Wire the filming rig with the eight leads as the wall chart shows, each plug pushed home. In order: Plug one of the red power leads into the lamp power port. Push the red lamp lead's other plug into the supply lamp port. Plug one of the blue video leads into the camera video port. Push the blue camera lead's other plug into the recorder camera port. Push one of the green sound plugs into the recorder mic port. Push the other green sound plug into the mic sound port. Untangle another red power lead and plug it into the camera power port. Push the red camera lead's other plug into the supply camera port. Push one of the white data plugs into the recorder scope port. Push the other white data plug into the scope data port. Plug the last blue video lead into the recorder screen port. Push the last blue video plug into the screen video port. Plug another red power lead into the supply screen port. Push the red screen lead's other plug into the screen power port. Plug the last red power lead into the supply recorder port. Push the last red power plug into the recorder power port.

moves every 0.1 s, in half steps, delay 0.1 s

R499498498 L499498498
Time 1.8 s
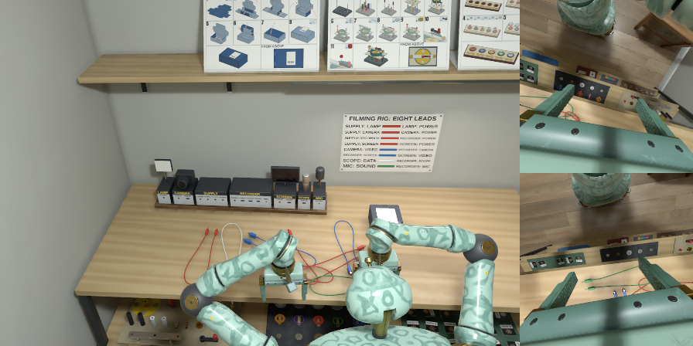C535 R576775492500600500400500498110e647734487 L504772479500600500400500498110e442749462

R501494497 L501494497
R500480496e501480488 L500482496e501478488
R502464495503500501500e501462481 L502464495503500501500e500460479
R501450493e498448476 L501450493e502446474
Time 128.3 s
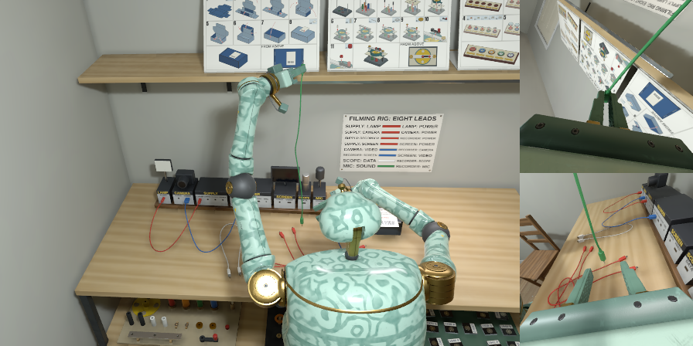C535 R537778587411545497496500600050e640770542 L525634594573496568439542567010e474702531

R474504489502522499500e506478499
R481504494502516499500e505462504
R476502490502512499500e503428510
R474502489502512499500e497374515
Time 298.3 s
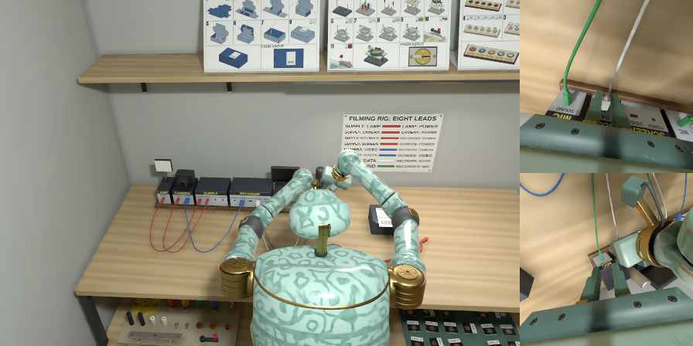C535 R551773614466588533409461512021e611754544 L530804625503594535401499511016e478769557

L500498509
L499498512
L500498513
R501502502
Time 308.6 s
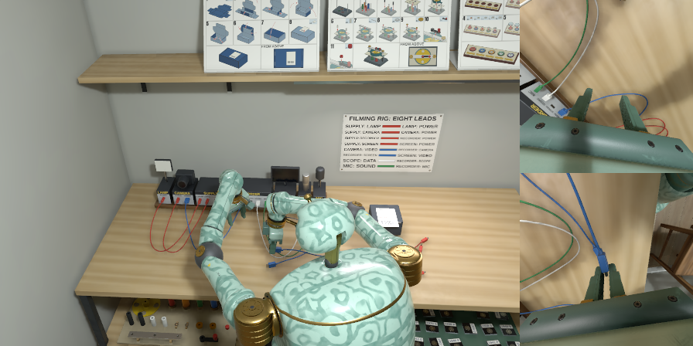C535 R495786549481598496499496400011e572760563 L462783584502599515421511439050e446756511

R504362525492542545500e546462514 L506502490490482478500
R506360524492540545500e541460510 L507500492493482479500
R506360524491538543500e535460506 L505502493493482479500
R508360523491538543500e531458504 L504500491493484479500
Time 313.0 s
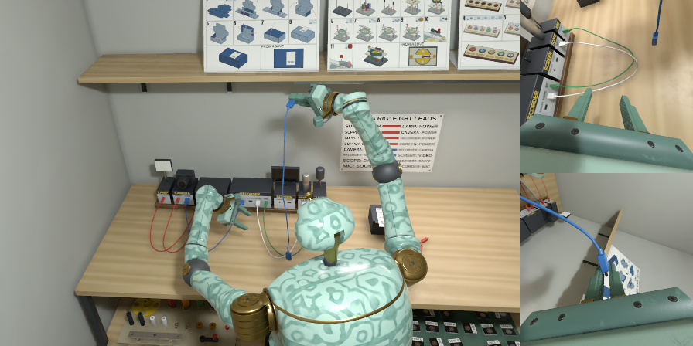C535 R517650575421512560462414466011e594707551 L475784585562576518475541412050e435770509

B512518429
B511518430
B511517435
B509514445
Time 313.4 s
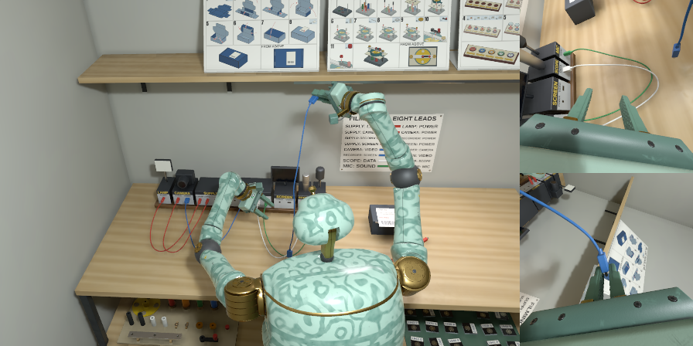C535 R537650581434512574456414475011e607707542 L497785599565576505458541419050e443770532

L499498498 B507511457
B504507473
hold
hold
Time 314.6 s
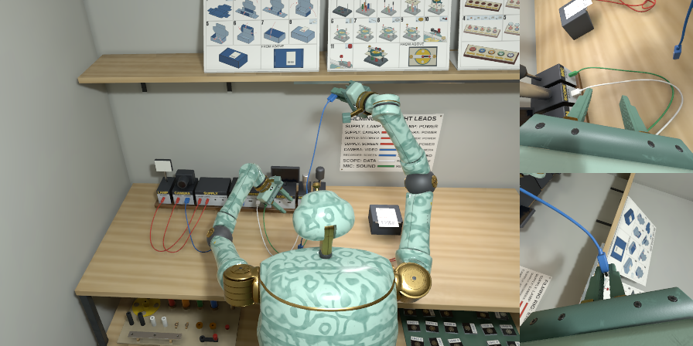C535 R550650582444512582453414481011e614707535 L513784605565576496448541425050e450770546

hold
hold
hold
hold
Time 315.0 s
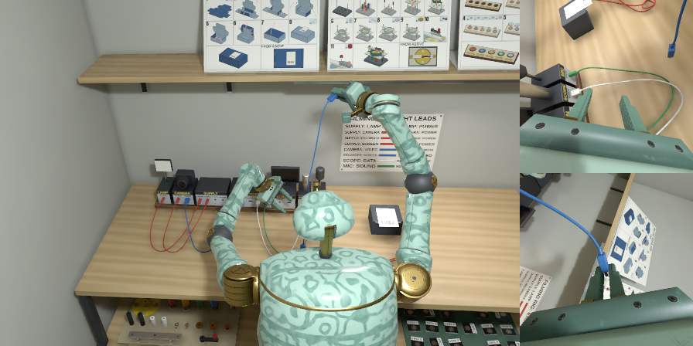C535 R550650582444512582453414480011e614707535 L513784605565576496448541425050e450770546

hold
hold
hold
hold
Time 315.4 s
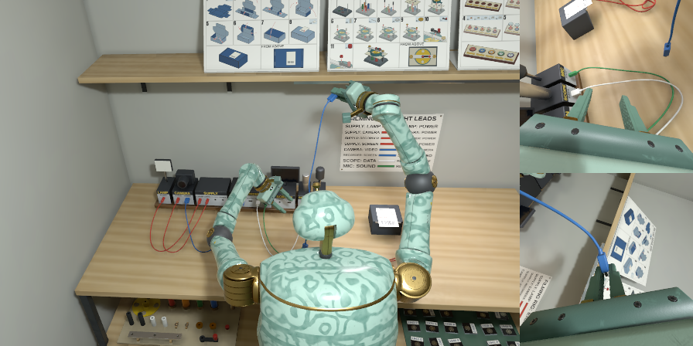C535 R550650582444512582453414480011e614707535 L513784605565576496448541425050e450770546

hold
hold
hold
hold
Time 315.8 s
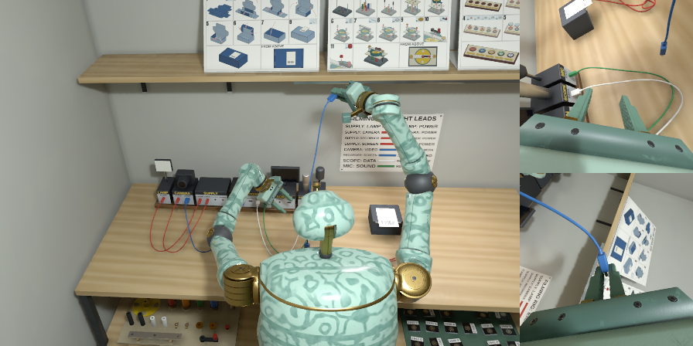C535 R550650582444512582453414480011e614707535 L513784605565576496448541425050e450770546

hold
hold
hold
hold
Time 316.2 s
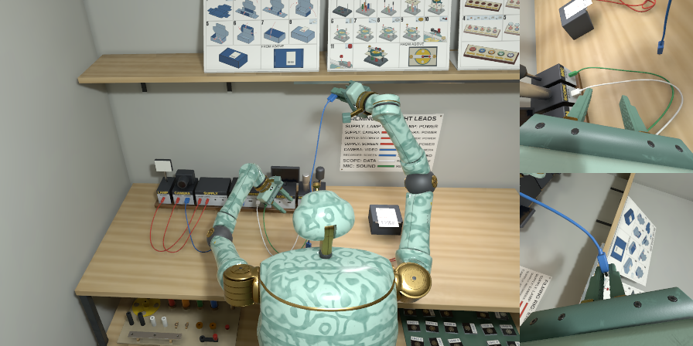C535 R550650582444512582453414480011e614707535 L513784605565576496448541425050e450770546

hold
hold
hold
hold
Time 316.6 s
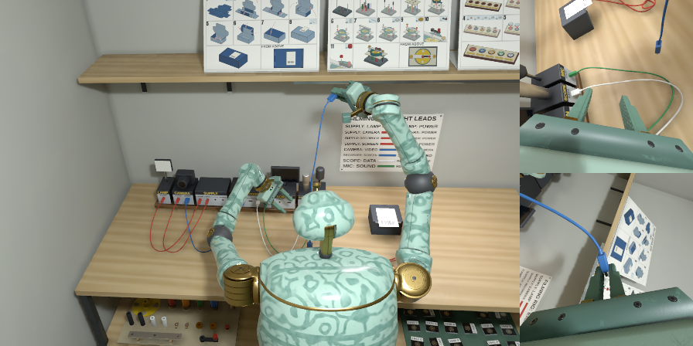C535 R550650582444512582453414480011e614707535 L513784605565576496448541425050e450770546

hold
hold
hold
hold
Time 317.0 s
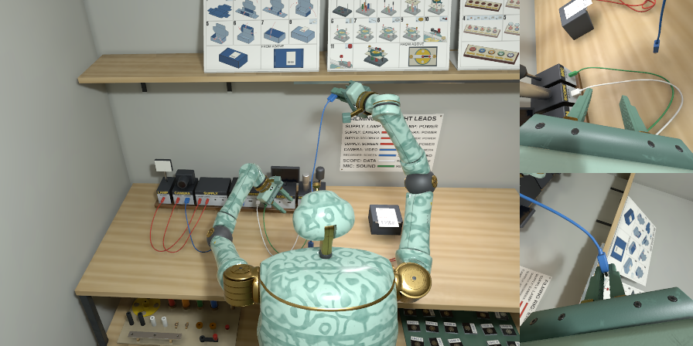C535 R550650582444512582453414480011e614707535 L513784605565576496448541425050e450770546

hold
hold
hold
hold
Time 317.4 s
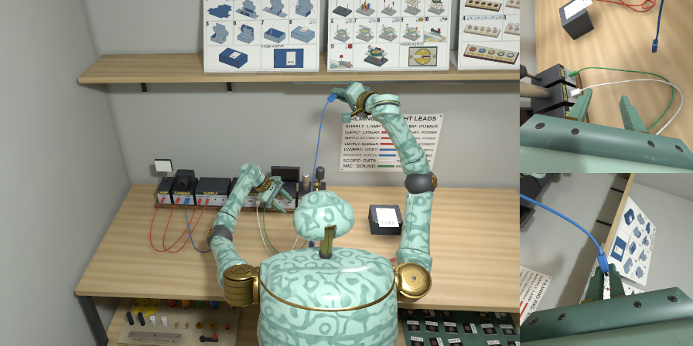C535 R550650582444512582453414480011e614707535 L513784605565576496448541425050e450770546

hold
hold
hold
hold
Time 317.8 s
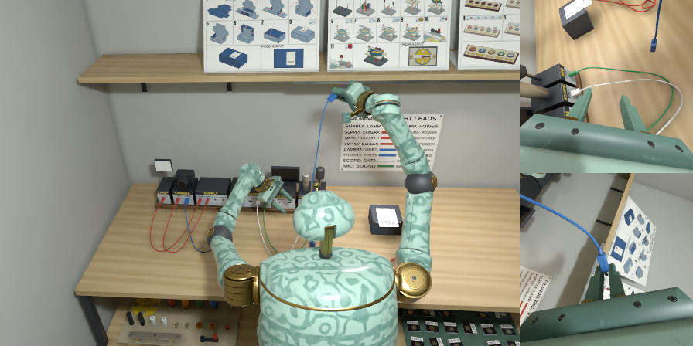C535 R550650582444512582453414480011e614707535 L513784605565576496448541425050e450770546

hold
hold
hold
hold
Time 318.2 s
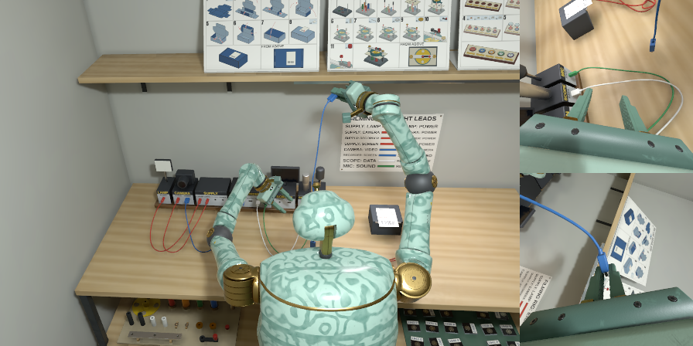C535 R550650582444512582453414480011e614707535 L513784605565576496448541425050e450770546

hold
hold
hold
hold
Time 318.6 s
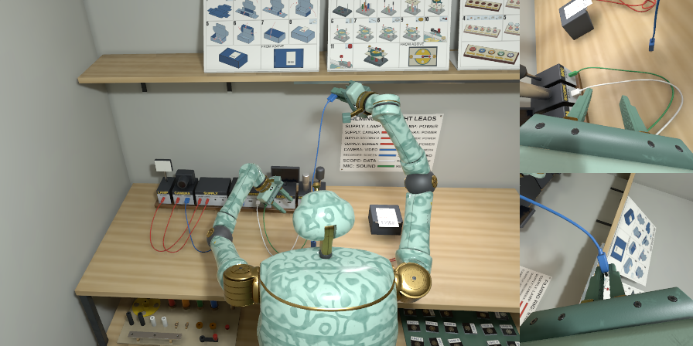C535 R550650582444512582453414480011e614707535 L513784605565576496448541425050e450770546

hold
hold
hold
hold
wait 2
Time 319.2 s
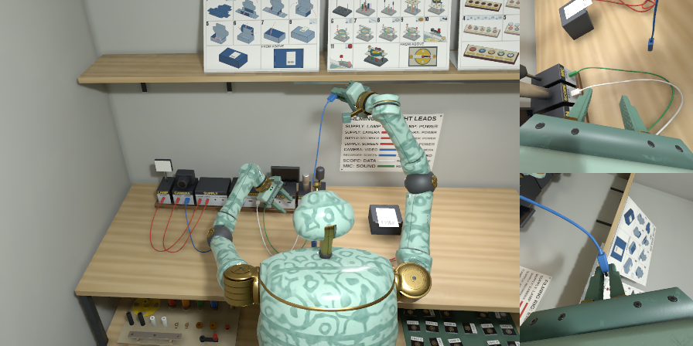C535 R550650582444512582453414480011e614707535 L513784605565576496448541425050e450770546

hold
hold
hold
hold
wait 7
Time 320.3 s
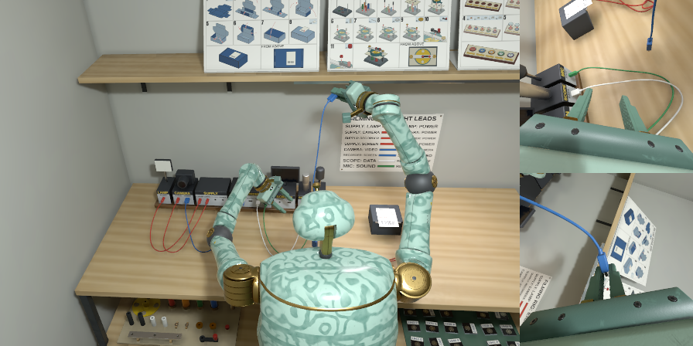C535 R550650582444512582453414480011e614707535 L513784605565576496448541425050e450770546

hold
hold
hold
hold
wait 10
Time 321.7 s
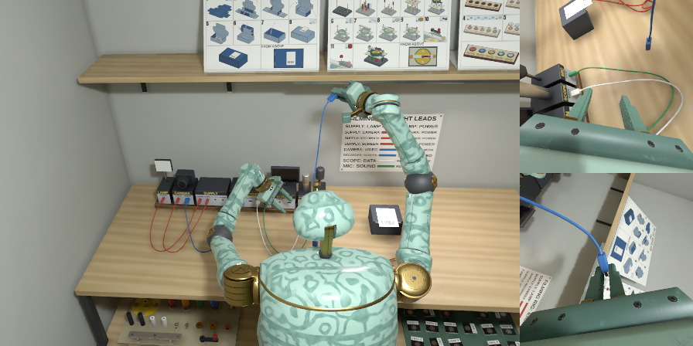C535 R550650582444512582453414480011e614707535 L513784605565576496448541425050e450770546

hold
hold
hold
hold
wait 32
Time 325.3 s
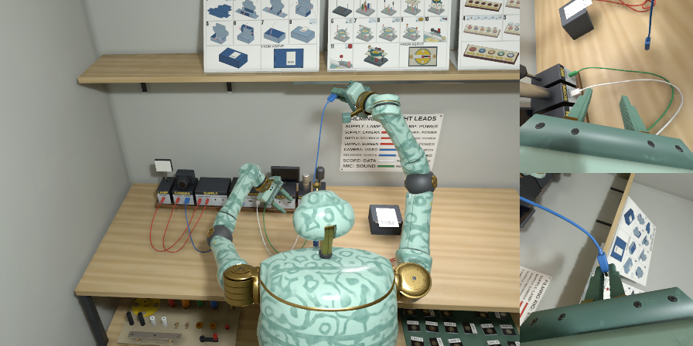C535 R550650582444512582453414480011e614707535 L513784605565576496448541425050e450770546

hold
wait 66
R506492503503508501500 L505498497496498497500
R515486510506520503500 L512498498492496493500
R525476521510536506500 L521496498484492488500
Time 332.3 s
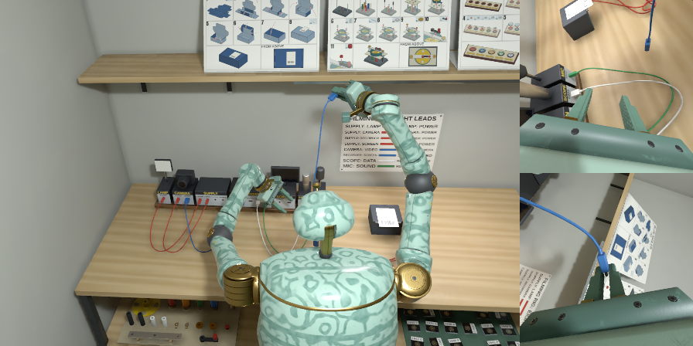C535 R551649583448511585453414481011e614707535 L513784605566575496449540424050e450770546

R537464530515552508500 L530494497477486483500
R542460532520560507500 L533494498474482477500
R545458528523562508500 L533492498473482476500
R547458529522562507500 L533490498472480474500
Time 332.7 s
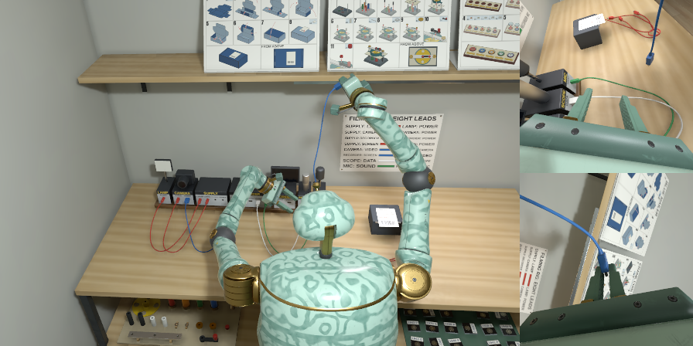C535 R558642590481499598452413490011e611703532 L520784605576565492463533413050e453772547

R545460528519560506500 L534486500472476474500
R542462523519558506500 L530484500468470474500
R536466517518552504500 L527480499463466474500
R526474511514540501500 L538488500466468479500
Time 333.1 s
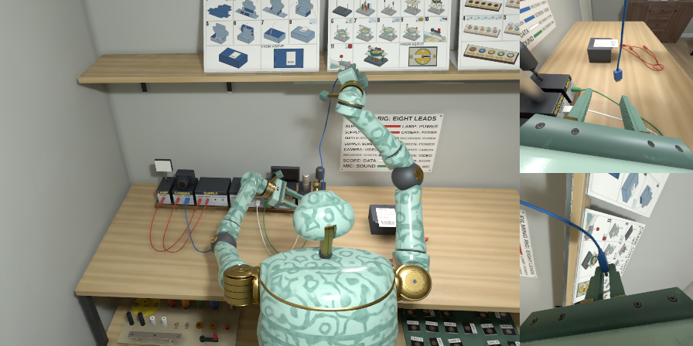C535 R567634596524486596453412499011e601697530 L527781605588548495486517402050e453777545

R518482504510526502500 L552498499472476486500
R512490501505514502500 L549506499483486493500
L536506499494494497500
R499498498 L518504499
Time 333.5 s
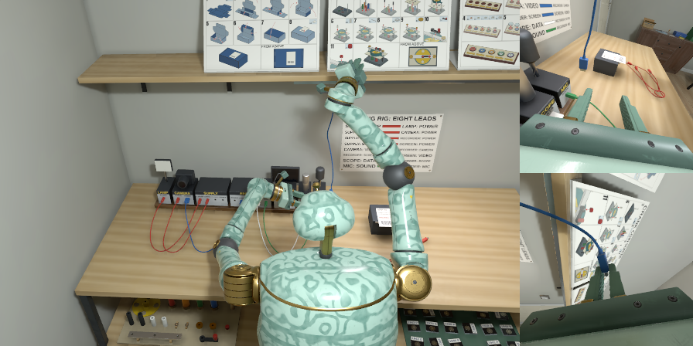C535 R571631598540481590454411502011e594695528 L536781605592540501502500400050e455782543

hold
hold
hold
hold
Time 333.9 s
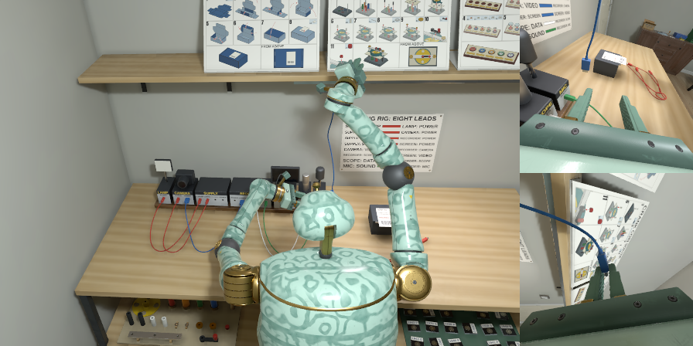C535 R570631598540481590454411502011e594695528 L537781605592539502502500400050e456783543

hold
hold
hold
hold
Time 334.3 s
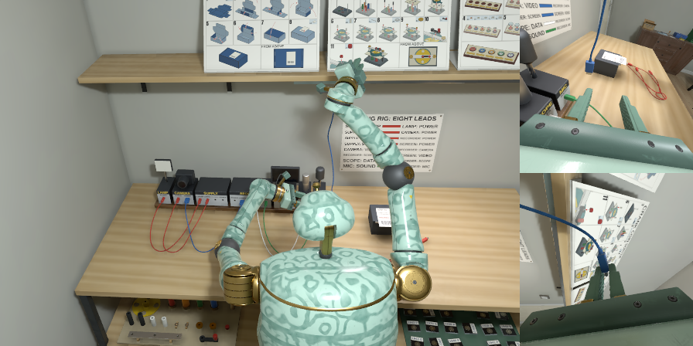C535 R570631598539481590454411502011e594695528 L537781605592539502502500400050e456783543

hold
hold
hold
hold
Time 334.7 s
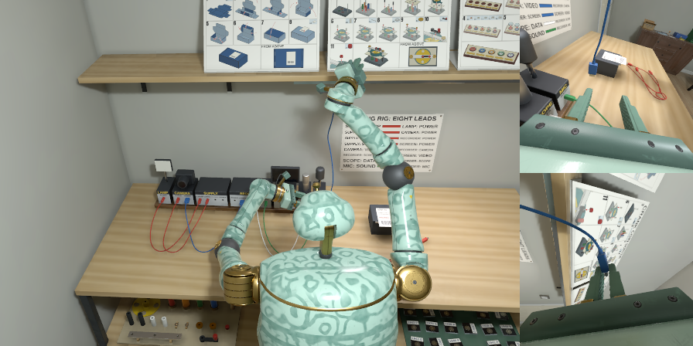C535 R570631598539481590454411502011e594695528 L537781605592539502502500400050e456783543

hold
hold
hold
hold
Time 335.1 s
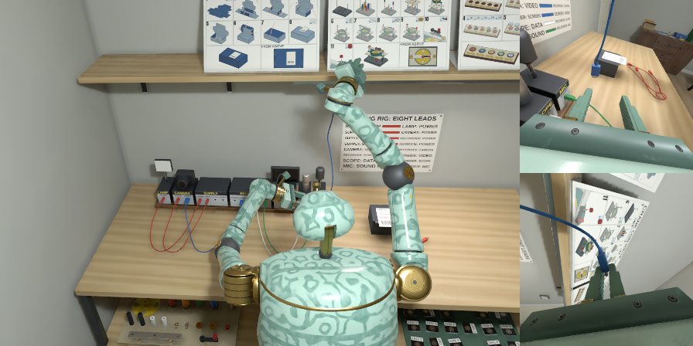C535 R570631598539481590454411502011e594695528 L537781605592539502502500400050e456783543

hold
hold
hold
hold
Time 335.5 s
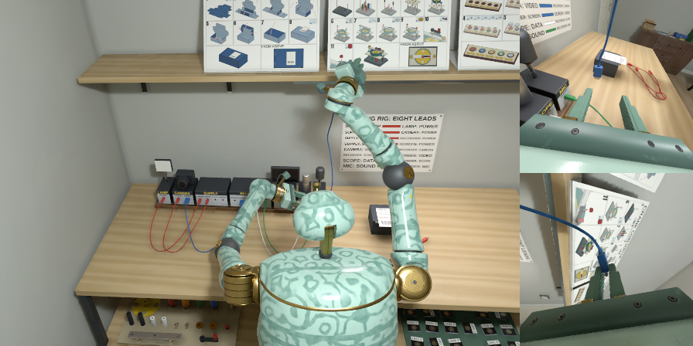C535 R570631598539481590454411502011e594695528 L537781605592539502502500400050e456783543

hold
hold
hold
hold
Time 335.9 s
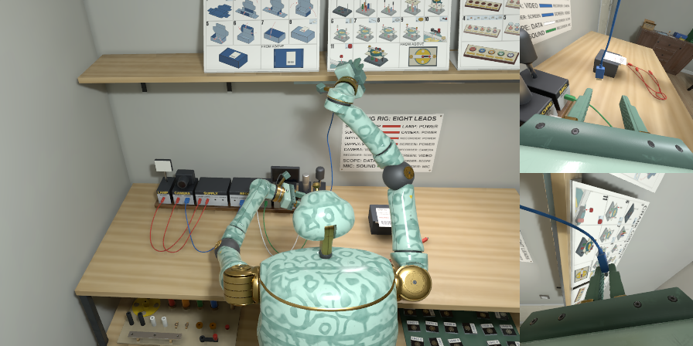C535 R570631598539481590454411502011e594695528 L537781605592539502502500400050e456783543

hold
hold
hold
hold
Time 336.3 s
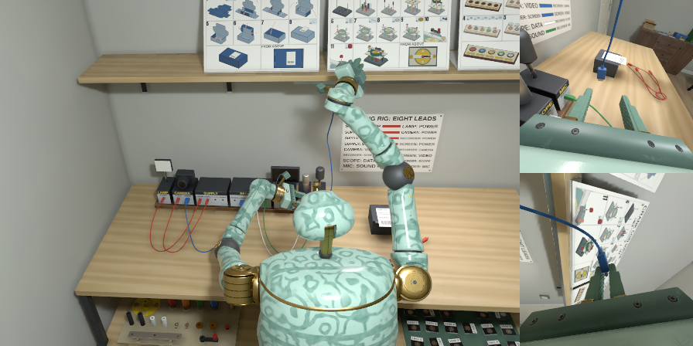C535 R570631598539481590454411502011e594695528 L537781605592539502502500400050e456783543

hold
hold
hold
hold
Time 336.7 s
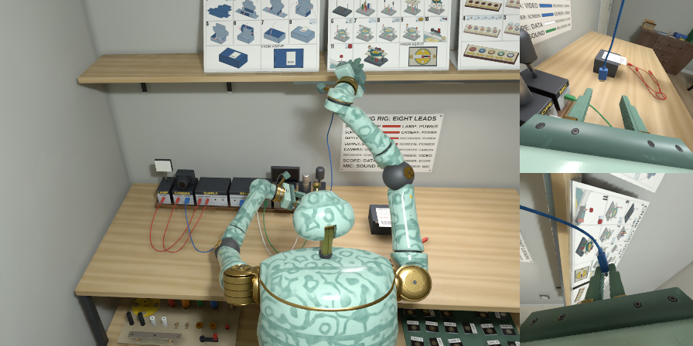C535 R570631598539481590454411502011e594695528 L537781605592539502502500400050e456783543

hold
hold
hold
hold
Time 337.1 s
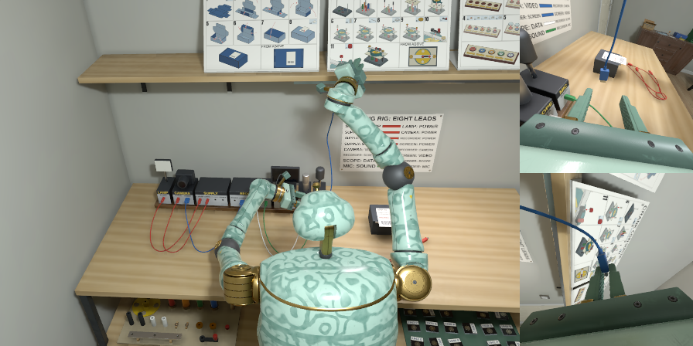C535 R570631598539481590454411502011e594695528 L537781605592539502502500400050e456783543

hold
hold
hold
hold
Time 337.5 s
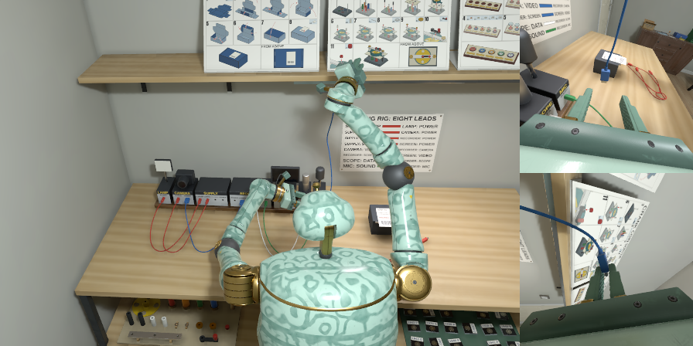C535 R570631598539481590454411502011e594695528 L537781605592539502502500400050e456783543

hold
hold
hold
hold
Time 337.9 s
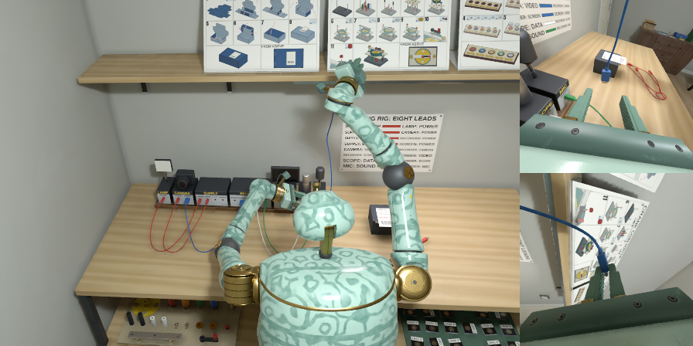C535 R570631598539481590454411502011e594695528 L537781605592539502502500400050e456783543

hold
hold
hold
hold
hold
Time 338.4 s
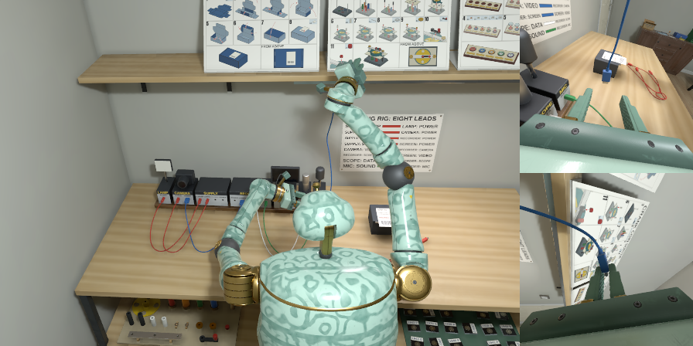C535 R570631598539481590454411502011e594695528 L537781605592539502502500400050e456783543

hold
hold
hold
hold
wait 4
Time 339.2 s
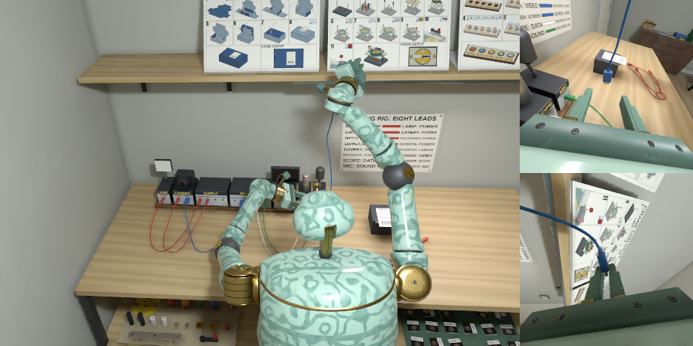C535 R570631598539481590454411502011e594695528 L537781605592539502502500400050e456783543

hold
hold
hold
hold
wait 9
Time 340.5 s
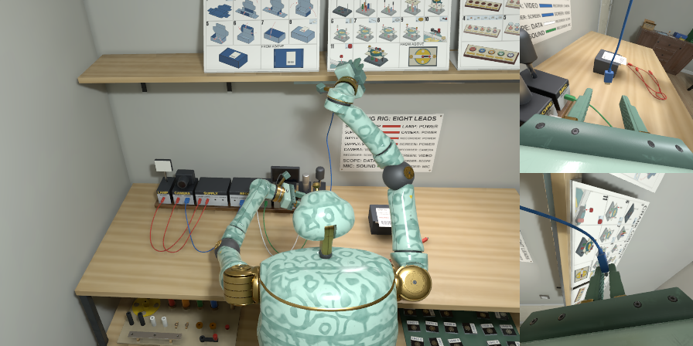C535 R570631598539481590454411502011e594695528 L537781605592539502502500400050e456783543

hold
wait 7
L508498498499500503500
L517496498497498506500
L533494498493498513500
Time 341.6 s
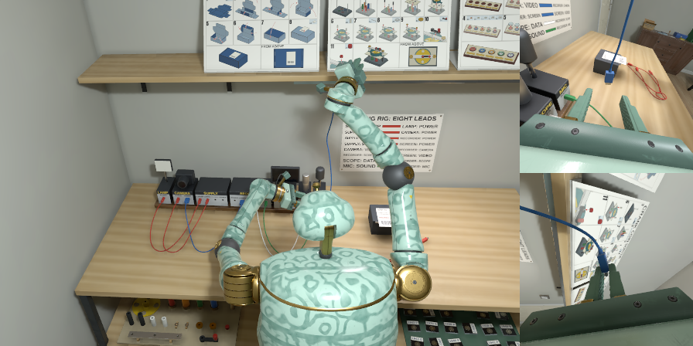C535 R570631598539481590454411502011e594695528 L538781605592540502502500400050e456782544

L548494497491498516500
L555500498491498516500
L553504497491498514500
L546508498494498510500
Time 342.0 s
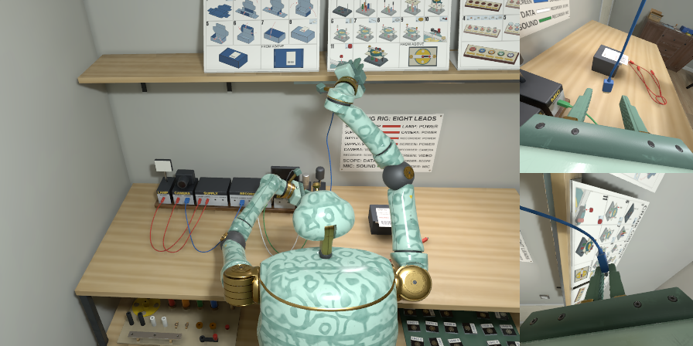C535 R571631598539481590454411502011e594695528 L547781605587549500504494400050e462777547

L540512499
L530512497499500503500
L517506498
L506500499
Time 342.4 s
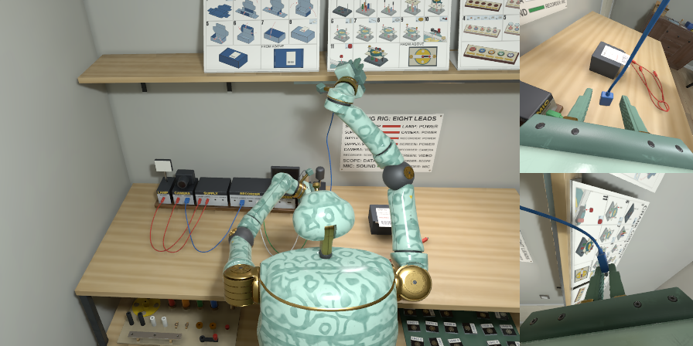C535 R571631598539481590454411502011e594695528 L555783605585553499504491401050e469774549

hold
hold
L499500498500500500460
L499500498500500500460
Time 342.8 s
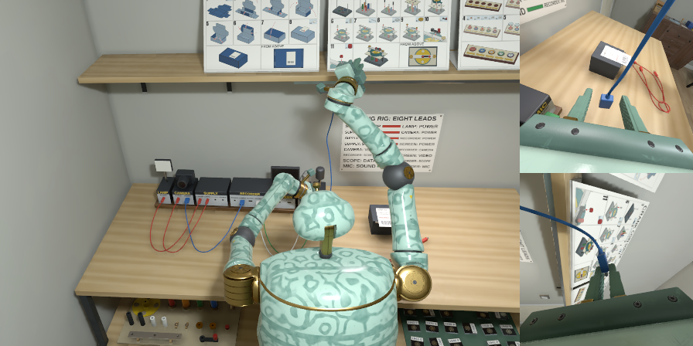C535 R570631598539481590454411502011e594695528 L556784605585553499505491401050e470774549

L500498500500500500460
L502498499500500500480
L501498497
hold
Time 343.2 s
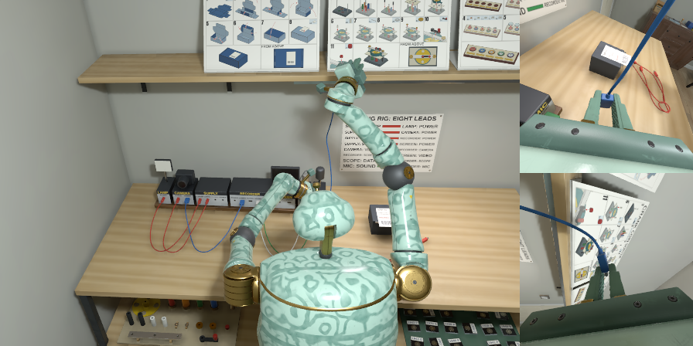C535 R571631598539481590454411502011e594695528 L556784605585553499505491401020e470774549

hold
hold
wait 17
R492514502497494499500 L489502501506506506500
R482536509495488498500e524516515 L475508504514514513500
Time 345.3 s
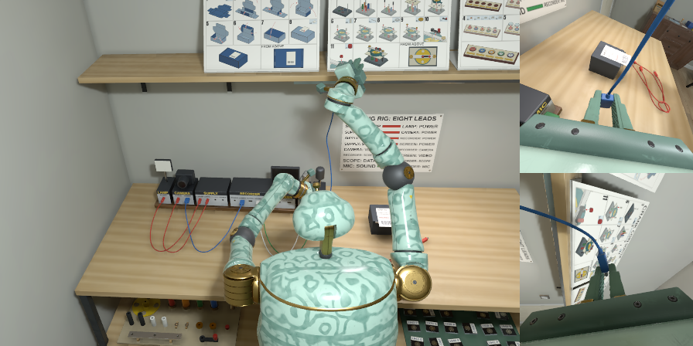C535 R570632598539481590454411502011e594695528 L556784605585553499504491400020e470774549

R469572519487476498500e540532528 L452516512527526524500
R455604526479464500500 L430524517538536537500
R446620531475456500500 L418524521544542540500
R440630532474454498500e546568539 L410522523548542538500
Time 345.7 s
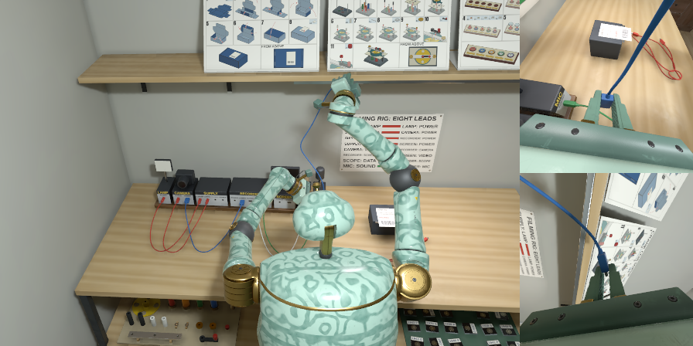C535 R563649602519491598453412501011e601703534 L544788608572570496483512402020e469769550

R439634530474454498500 L407520525548540535500
R437636527472454499500 L405518526547540534500
R439638526470454500500 L405514526546538530500
R438640524470454500500 L405510526542536527500
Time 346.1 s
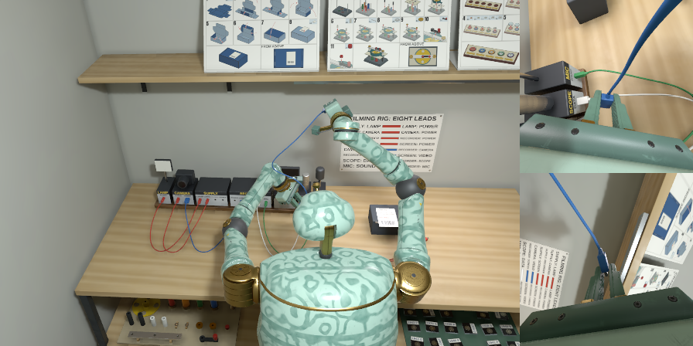C535 R550677608487509599451413501011e610718542 L525792613552585504450534421020e464765551

R437638522470454500500e521576518 L403506522537536528500
R439636521470454500500 L402502521535538531500e461504491
R441636518471454502500 L399496520533542537500
R442636515470456503500 L399494518531542540500
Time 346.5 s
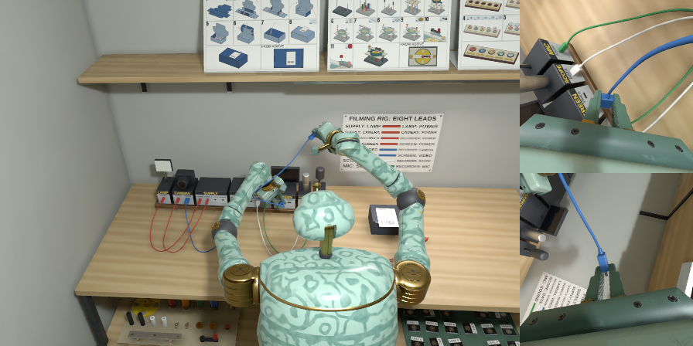C535 R537706613456528585450413503011e614734546 L504793618536592516423539449019e455766549

R446632513470460503500 L399488518531544545500
R448626510472462503500 L400488517532546547500
R453620505472466506500 L406490519535546545500
R454624502471468509500 L414498521539546538500
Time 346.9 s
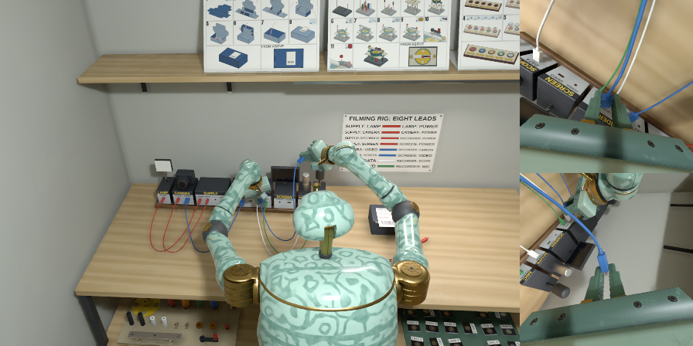C535 R526733616434542562451413507011e612750549 L483791622513595530403518486019e447764547

R455628501472470511500 L437516522530536527500
R457630500474472511500 L462534523520522516500
R468622499478478510500 L486552521511510508500
R476604497486484508500 L498556517
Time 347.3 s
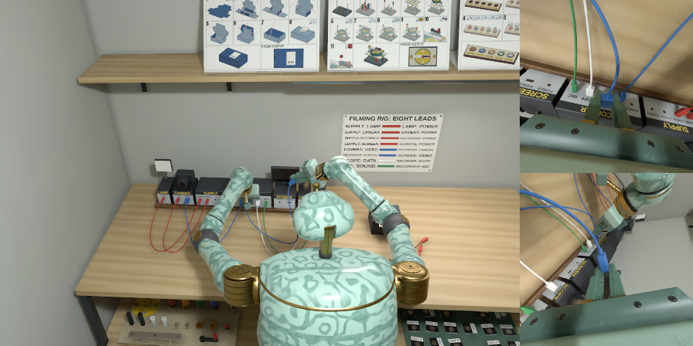C535 R517760617420547538455412514011e606765548 L471796627505589545401500510019e438770542

R486572496493490504500 L501546511
R495544498496496502500 L501532506
R499520498 L501516502
hold
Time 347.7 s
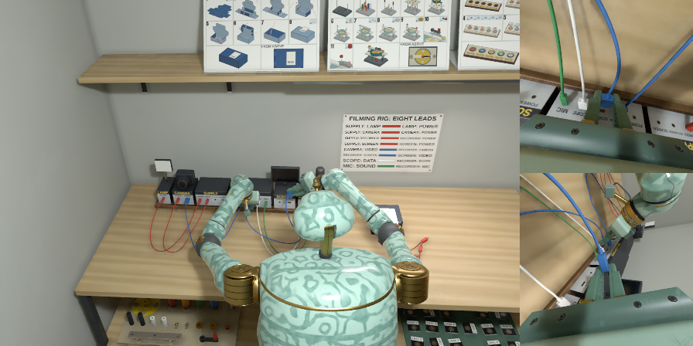C535 R514774617417546530457411517011e602774547 L471805630505589546401500511019e440775541

hold
L502498499
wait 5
R502498499
L502496499
hold
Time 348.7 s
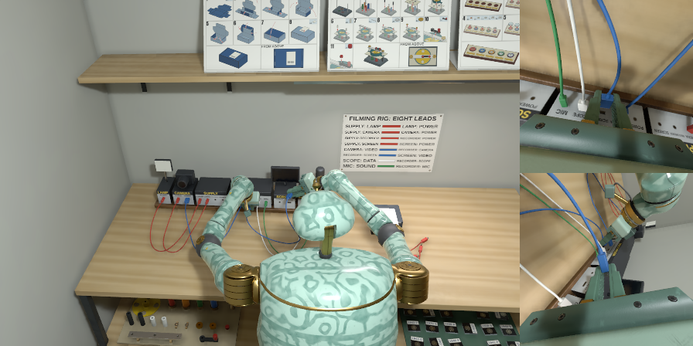C535 R514775617417546530457411517011e602774546 L471805630505589546401500511019e440775541

hold
L499500498
hold
L501494502
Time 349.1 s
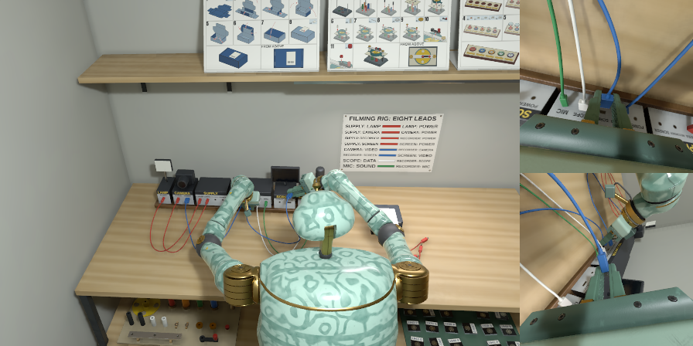C535 R515775617417546530457411517011e602774546 L471805630505589546401500511019e440775541

L503490505
L504492512501500502500
L504494516
L503496514
